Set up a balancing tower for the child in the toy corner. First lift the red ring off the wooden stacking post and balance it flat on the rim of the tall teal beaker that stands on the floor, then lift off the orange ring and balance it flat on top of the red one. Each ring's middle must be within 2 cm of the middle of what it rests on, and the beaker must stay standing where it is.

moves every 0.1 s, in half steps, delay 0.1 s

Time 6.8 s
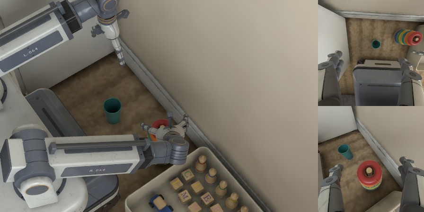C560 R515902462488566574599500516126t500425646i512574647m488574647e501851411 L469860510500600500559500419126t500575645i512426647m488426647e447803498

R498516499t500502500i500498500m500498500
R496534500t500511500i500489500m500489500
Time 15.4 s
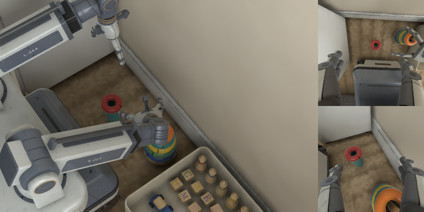C560 R497909478477566571595500530126t500425646i512574647m488574647e490857426 L469860510500600500559500419126t500575645i512426647m488426647e447803498

R571484433500516500500
R560486442500514500500
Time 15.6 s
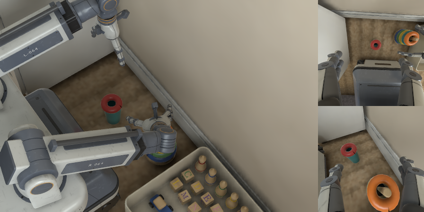C560 R504907471481566573597500524126t500425646i512574647m488574647e494856420 L469860510500600500559500419126t500575645i512426647m488426647e447803498

R546492453500512500500
R533494467498510499500
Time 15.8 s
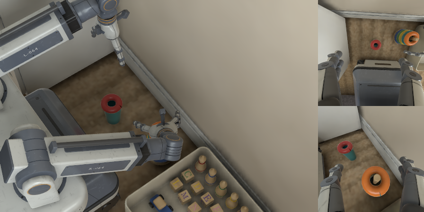C560 R511906465486566574598500519126t500425646i512574647m488574647e499855413 L469860510500600500559500419126t500575645i512426647m488426647e447803498

R521496479
R510496489
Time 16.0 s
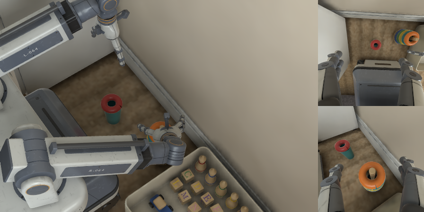C560 R513906463487566574599500517126t500425646i512574647m488574647e499854412 L469860510500600500559500419126t500575645i512426647m488426647e447803498

R504498495501502498500
hold
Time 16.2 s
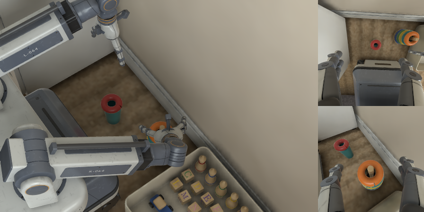C560 R514906462488566574599500516126t500425646i512574647m488574647e500854411 L469860510500600500559500419126t500575645i512426647m488426647e447803498

R500498500500500500500
hold
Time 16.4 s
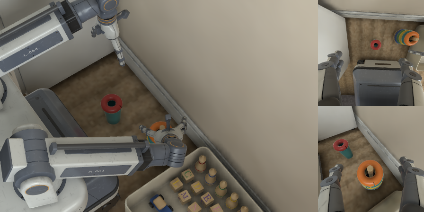C560 R514906462488566574599500516126t500425646i512574647m488574647e500854410 L469860510500600500559500419126t500575645i512426647m488426647e447803498

hold
R497518501t500508500i500492500m500491500
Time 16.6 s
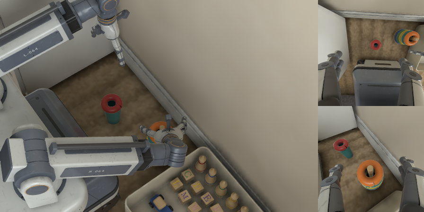C560 R514906462488566574599500516126t500425646i512574647m488574647e500854411 L469860510500600500559500419126t500575645i512426647m488426647e447803498

R497542503t500512500i500488500m500488500
R497562503t500511500m500489500
